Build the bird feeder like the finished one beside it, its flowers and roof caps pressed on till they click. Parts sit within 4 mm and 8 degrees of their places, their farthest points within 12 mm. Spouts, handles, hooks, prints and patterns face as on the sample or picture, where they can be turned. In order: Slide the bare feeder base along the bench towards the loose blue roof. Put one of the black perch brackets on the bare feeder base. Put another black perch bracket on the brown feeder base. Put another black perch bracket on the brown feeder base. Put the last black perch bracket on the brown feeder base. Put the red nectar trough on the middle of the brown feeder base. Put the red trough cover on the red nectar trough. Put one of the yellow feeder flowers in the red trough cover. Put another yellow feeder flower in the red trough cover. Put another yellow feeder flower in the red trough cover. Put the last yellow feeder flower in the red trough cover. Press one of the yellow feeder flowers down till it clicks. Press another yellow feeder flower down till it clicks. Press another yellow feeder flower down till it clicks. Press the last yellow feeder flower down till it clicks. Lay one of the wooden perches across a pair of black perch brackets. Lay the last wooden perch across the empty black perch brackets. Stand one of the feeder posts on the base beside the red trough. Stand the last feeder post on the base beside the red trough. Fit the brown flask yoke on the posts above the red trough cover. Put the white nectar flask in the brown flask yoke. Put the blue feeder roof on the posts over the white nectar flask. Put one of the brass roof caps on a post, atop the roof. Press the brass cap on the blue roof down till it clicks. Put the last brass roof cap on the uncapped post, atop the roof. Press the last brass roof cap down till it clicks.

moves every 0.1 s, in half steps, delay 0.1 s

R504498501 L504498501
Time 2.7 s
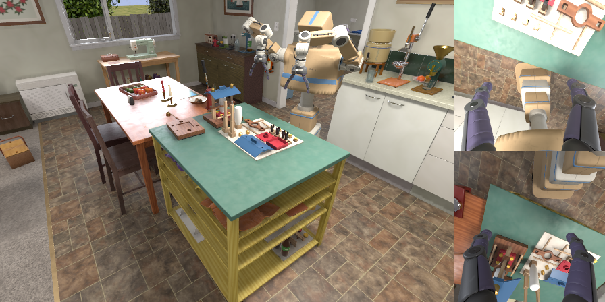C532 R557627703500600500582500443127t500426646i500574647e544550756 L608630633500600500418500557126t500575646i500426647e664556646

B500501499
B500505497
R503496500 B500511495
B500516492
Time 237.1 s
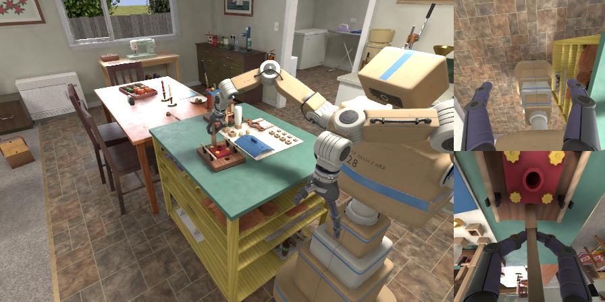C532 R480663556477593529414494449009t500491645i500515646e548579537 L563641380500600500447500585126t500575646i500426647e621564370

R509526506
R509530506500500494500
R509532506
R502498501500500500500
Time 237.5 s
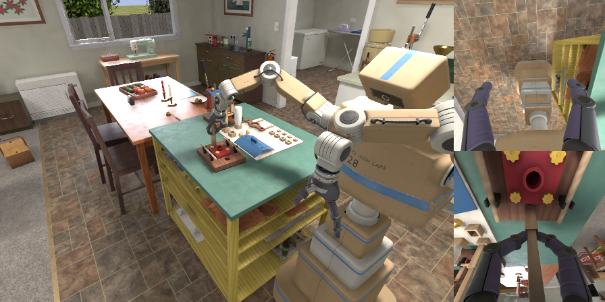C532 R480664556477593529414495449009t500491644i500516646e547579537 L563641380500600500447500585126t500575646i500426647e621564370

hold
hold
R506500500
hold
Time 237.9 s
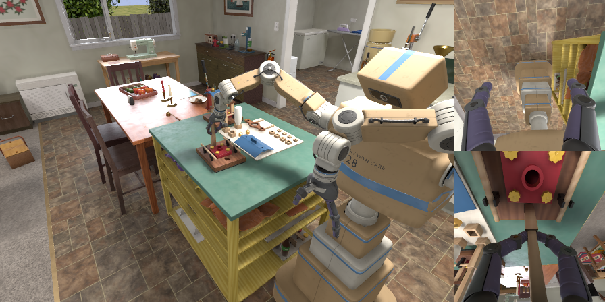C532 R479664556476593529414494449009t500491644i500516646e548579537 L562642380500600500447500585126t500575646i500426647e621564370

hold
R507500498
R509500499
R509500499
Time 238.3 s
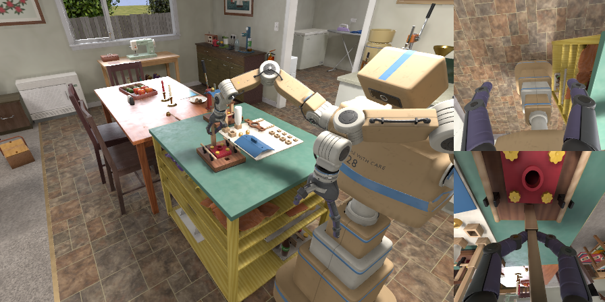C532 R479664556476593529414494449009t500491644i500516646e548579537 L562641380500600500447500585126t500575646i500426647e621564370

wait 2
Rt500518491i500470485
Rt500506497i500489496
R506498500t500499500i500501500
R506496500t500497500i500503500
Rt500495500i500504500
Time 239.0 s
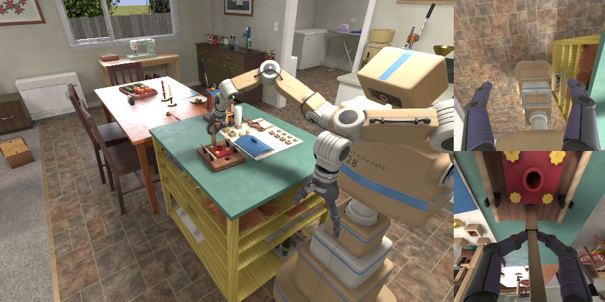C532 R480664556477593529414494449011t500490644i500518647e548579537 L562641380500600500447500585126t500575646i500426647e621564370

R504494500t500482501i500512500
R504492500t500484501i500513499
R503490499i500505500
R503486499
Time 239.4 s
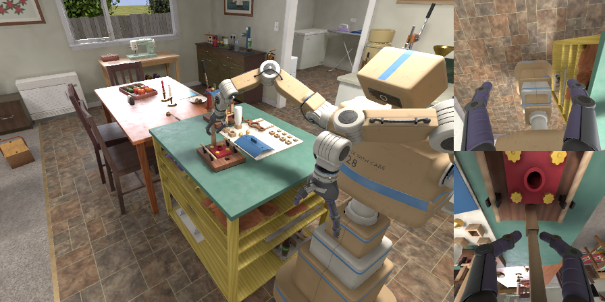C532 R480664556477593529414495449036t500475645i500528647e549579537 L562641380500600500447500585126t500575646i500426647e621564369

R504478500
R505454498
R507436494i500499500
R513456473502500501500
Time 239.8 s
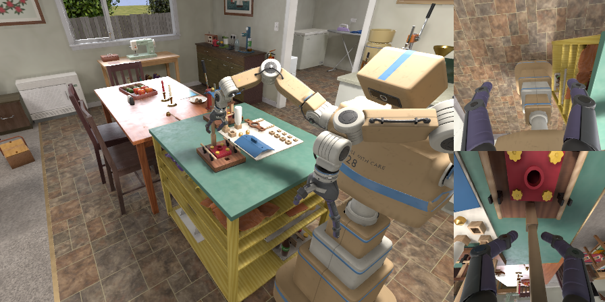C532 R480659556477593529414495449040t500472645i500528647e550576537 L562641380500600500447500585126t500575646i500426647e621564369

R524490456504498501500t500500501
R552508473504498501500
R576506509504498501500
R580492549506498502500e562492555
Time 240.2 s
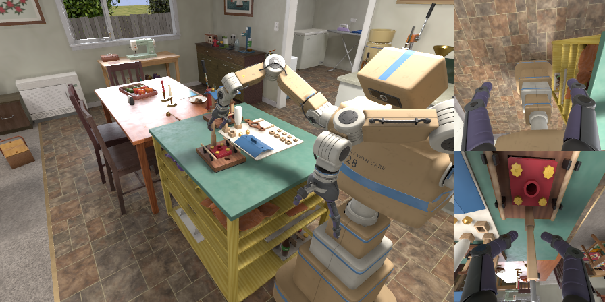C532 R485655550476592531415495448040t500472646i500528647e554572538 L562642380500600500447500585126t500575646i500426647e621564370

R569478577506498500500
R554470592506498500500
R543468599506498500500
R532468605506498500500
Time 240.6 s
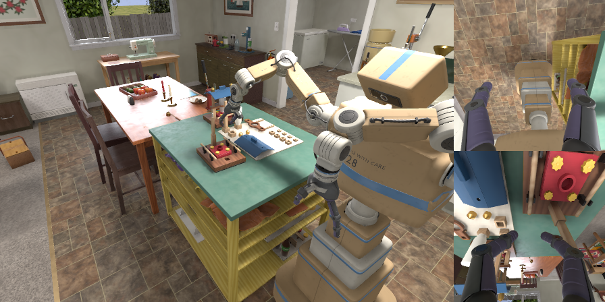C532 R499652564474590534416496446039t500472646i500528647e568571549 L563641380500600500447500585126t500575646i500426647e621564370

R523472606506498500500
R513474608508498501500
R502478608507500503500
R489484605507498503500
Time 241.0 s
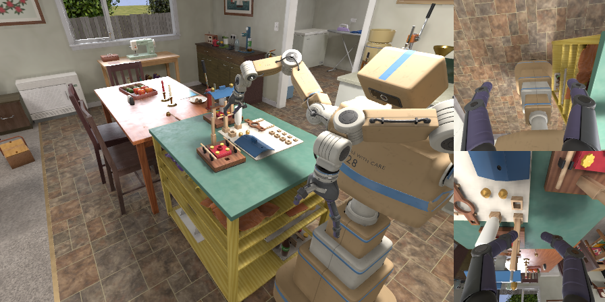C532 R503647587473589537417497445039t500472646i500528647e576571553 L562641380500600500447500585126t500575646i500426647e621564369

R477490603507498503500
R470496587506498502500
R468502569506498502500
R480510539
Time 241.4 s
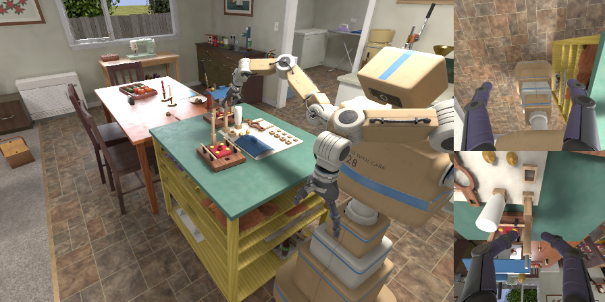C532 R499645608471587539418498443039t500472646i500528647e568577554 L562641380500600500447500585126t500575646i500426647e621564369

R492516514
R499512502
R503504499
hold
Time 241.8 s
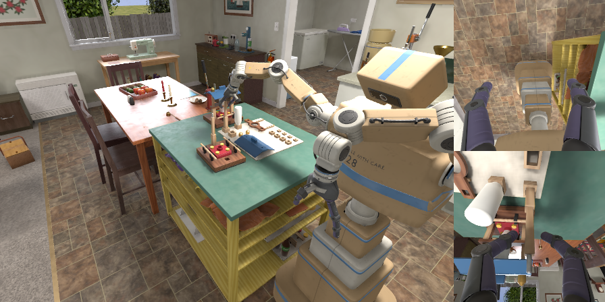C532 R496648614471587540418499443039t500472646i500528647e563582553 L562641380500600500447500585126t500575646i500426647e621564369

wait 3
R503498497
hold
R505498498
hold
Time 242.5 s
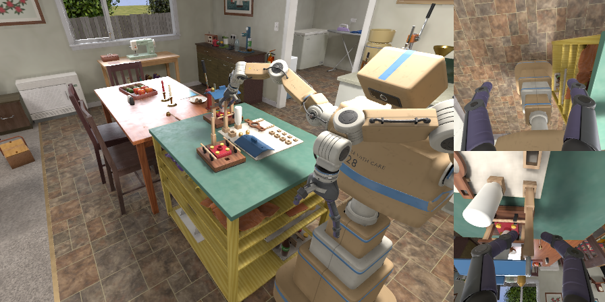C532 R496648614470586541418499443039t500472646i500528647e563582553 L562641380500600500447500585126t500575646i500426647e621564369

hold
hold
R503514497502504501500t500506500i500495500
R505534498
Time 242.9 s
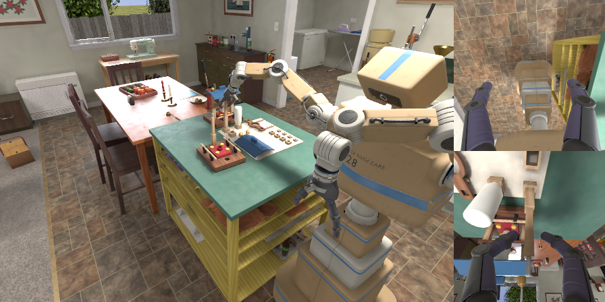C532 R496649614470586541418499443039t500472646i500527647e563582554 L562641380500600500447500585126t500575646i500426647e621564369

R505548498500504500500t500506500i500495500
R504548500t500506500i500495500
R503542497t500506500i500495500
R503528497t500506500i500495500
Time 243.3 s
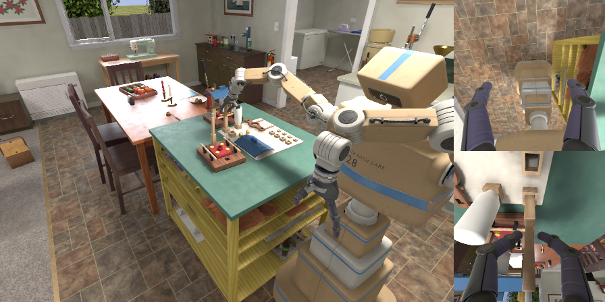C532 R496659614472586542416499445024t500481646i500521647e563586556 L562641380500600500447500585126t500575646i500426647e621564369

R505516498t500506500i500495500
R505506498t500506500i500495500
Rt500506500i500495500
R504498500t500505498i500493498
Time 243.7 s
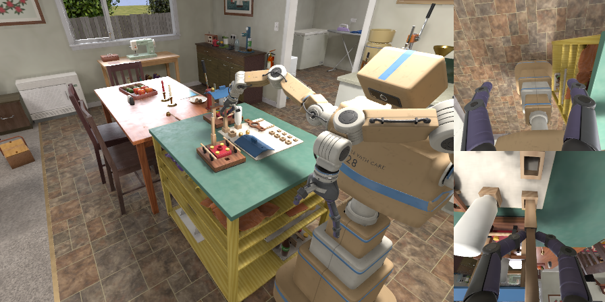C532 R496663614471586542416499445013t500487647i500517647e563589557 L562641380500600500447500585126t500575646i500426647e621564369

R504498500t500514493i500479490
Rt500523487i500466481
Rt500525485i500463477
Rt500525485
